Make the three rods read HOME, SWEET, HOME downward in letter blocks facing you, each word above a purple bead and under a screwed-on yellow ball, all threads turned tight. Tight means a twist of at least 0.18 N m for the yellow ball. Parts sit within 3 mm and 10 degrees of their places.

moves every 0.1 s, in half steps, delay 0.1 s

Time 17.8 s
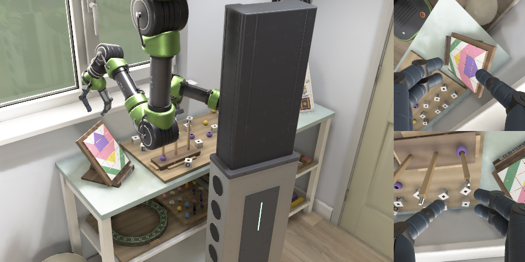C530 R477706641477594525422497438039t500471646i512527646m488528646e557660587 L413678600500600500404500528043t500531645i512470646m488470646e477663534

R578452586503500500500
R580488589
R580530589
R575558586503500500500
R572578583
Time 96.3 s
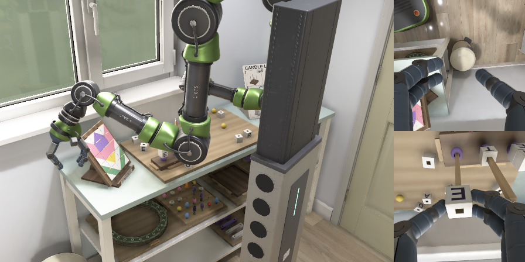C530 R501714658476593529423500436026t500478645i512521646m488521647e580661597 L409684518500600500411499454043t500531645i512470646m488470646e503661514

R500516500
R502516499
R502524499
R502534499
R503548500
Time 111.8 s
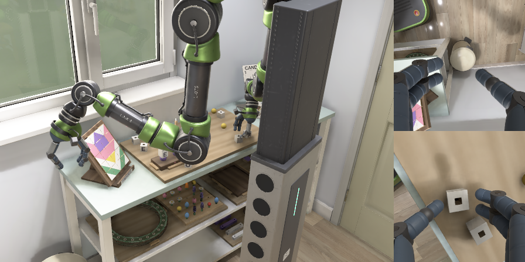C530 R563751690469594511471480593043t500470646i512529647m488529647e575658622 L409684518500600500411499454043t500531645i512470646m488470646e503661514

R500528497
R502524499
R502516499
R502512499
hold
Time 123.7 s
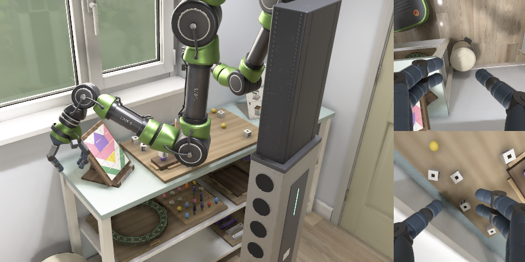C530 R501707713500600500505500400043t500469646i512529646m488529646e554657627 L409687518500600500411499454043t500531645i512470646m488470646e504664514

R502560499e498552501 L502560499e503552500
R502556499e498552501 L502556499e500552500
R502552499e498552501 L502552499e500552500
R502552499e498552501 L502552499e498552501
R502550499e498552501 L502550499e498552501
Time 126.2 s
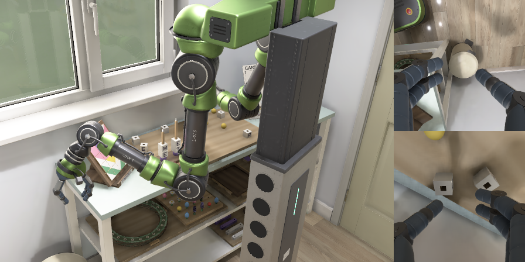C530 R502743729473596505486501401043t500469646i512529646m488529646e556688632 L409718518500600500411499454043t500531645i512470646m488470646e503695514

R503530529501510517500
R502524519500506510500
hold
R501506502501502502500
hold
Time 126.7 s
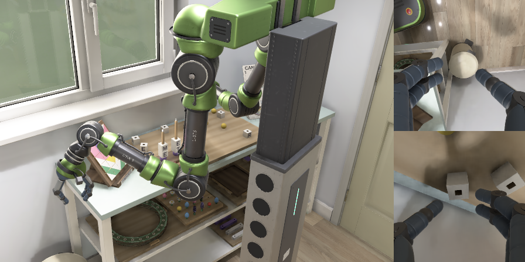C530 R502749735464593507480500402043t500469646i512529646m488529646e557686636 L409718518500600500411499454043t500531645i512470646m488470646e503695514

hold
hold
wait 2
R502508499
R502516499
R502526499
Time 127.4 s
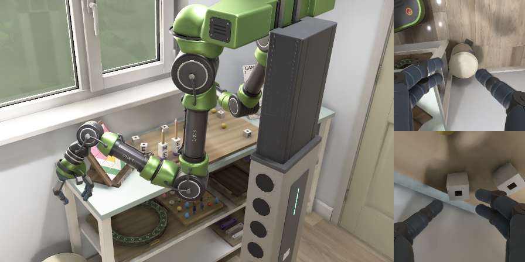C530 R502750735464593508480500402043t500469646i512529646m488529646e557686636 L409718518500600500411499454043t500531645i512470646m488470646e503695514

R502528499
R502528496
R500522497
R502516499
R500510500
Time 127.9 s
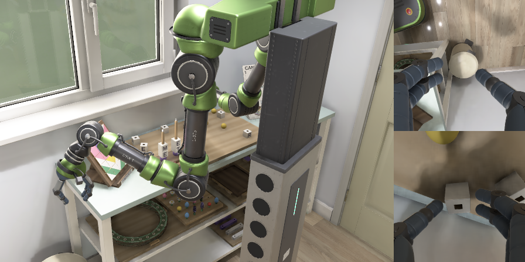C530 R502756734464593508480500402043t500469646i512529646m488529646e556686637 L409718518500600500411499454043t500531645i512470646m488470646e503695514

hold
hold
R502500499
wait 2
Rt500504500i500497500m500496500
Rt500505500i500496500
R500500497t500505500i500496500m500496500
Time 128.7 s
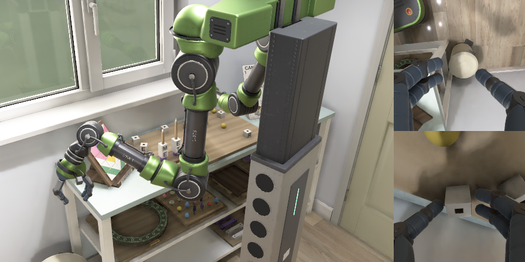C530 R502757735463593508480500402040t500471646i512528646m488528646e556686637 L409718518500600500411499454043t500531645i512470646m488470646e504695514

Rt500505500i500496500m500496500
Rt500505500i500496500m500496500
R502498499i500496500m500496500
R502494499t500507498i500495499m500495499
R502490499t500515494i500490497m500490497
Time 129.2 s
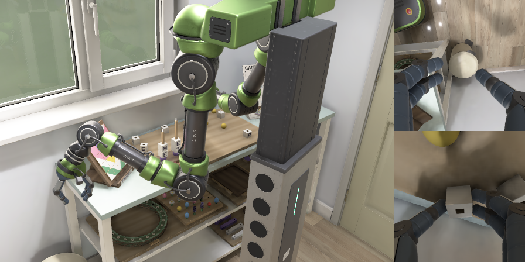C530 R502757734463593508480500402029t500477646i512523646m488523646e556686637 L409718518500600500411499454043t500531645i512470646m488470646e504695514

R500480497500498500500t500519492i500487495m500486495
R500468490500496500500t500515494i500488496m500487496
R493448472500490500500i500487496m500486496
R487432449499484498500t500515495
R478424425500478497500
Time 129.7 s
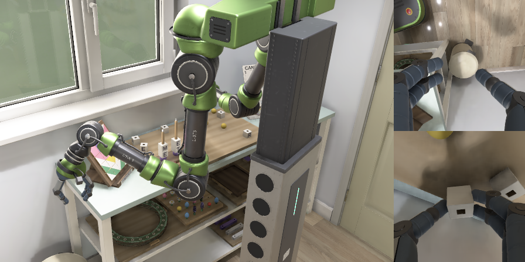C530 R501751732463593506483500401026t500479644i512523646m488522646e557687635 L409718519500600500411499454043t500531645i512470646m488470646e504695514

R473424406499472496500
R470430396500468497500
R469432392500464497500
R469434392499464498500
R467432390499464498500
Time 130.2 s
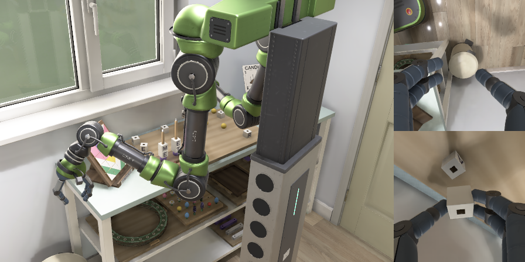C530 R495735712465594499505501400026t500479644i512523646m488522646e561692622 L409718518500600500411499454043t500531645i512470646m488470646e503695514

R467434390497466500500
R467434390497464500500t500514496m500487496
R469434392497464500500
R467432393497464500500
R467434390497466503500t500514495i500488497
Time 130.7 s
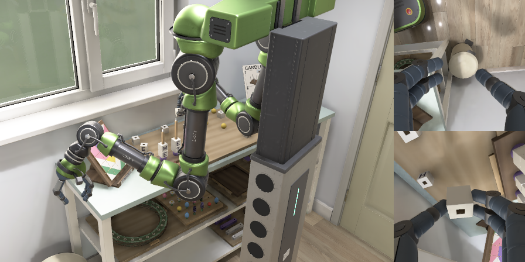C530 R488721688468594490530500405026t500479645i512522646m488522646e564694613 L409718518500600500411499454043t500531645i512470646m488470646e503695514

R467434390497466503500t500513495i500489497m500488496
R467436390497466503500t500512496
R467438390497468503500t500511496i500490497m500489497
R466444386497472503500
R467450383497478503500
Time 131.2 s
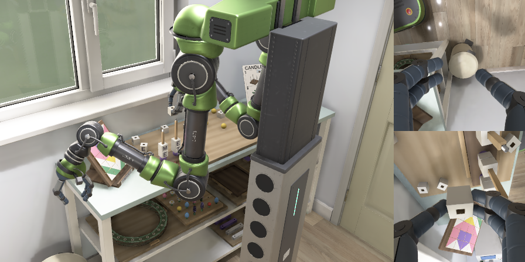C530 R481707664470594481553500415026t500479645i512522646m488522646e565694609 L409718518500600500411499454043t500531645i512470646m488470646e503695514

R468462384497482503500
R469476389497486503500
R474502408497490503500
R480526431498494501500
R490542462498496501500
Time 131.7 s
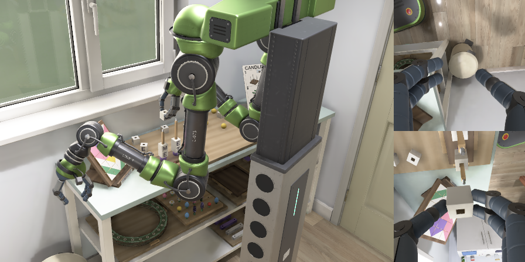C530 R474702641471593477562499422026t500479645i512522646m488522646e566695605 L409718518500600500411499454043t500531645i512470646m488470646e503695514

R496544483
R501530494
hold
hold
hold
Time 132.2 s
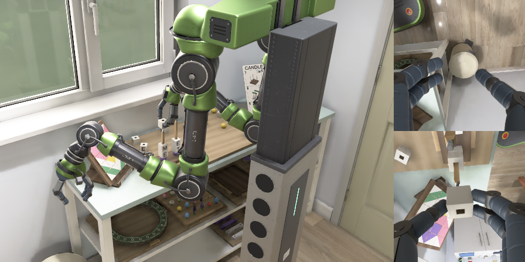C530 R473709637472593476563499423026t500479645i512522646m488522646e570695602 L409718518500600500411499454043t500531645i512470646m488470646e503695514

R501504502
R503508503501498502500
R503516503
R501518502
R501522502
R503522500
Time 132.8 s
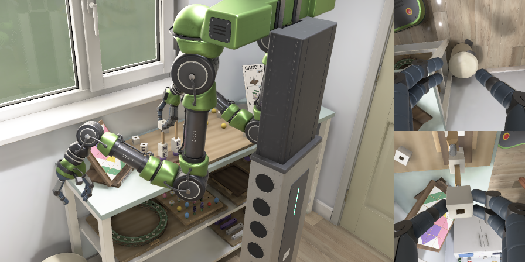C530 R473711638471593476564500423026t500479645i512522646m488522646e571695601 L409718518500600500411499454043t500531645i512470646m488470646e503695514

R503520500
R502518499
R502516499
R502518499
R503524500
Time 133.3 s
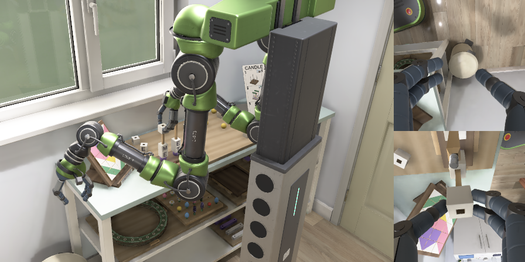C530 R473716638471593476564500423026t500479645i512522646m488522646e572695601 L409718518500600500411499454043t500531645i512470646m488470646e503695514

R503532500
R503544500
R502552499
R502548499
R502538499
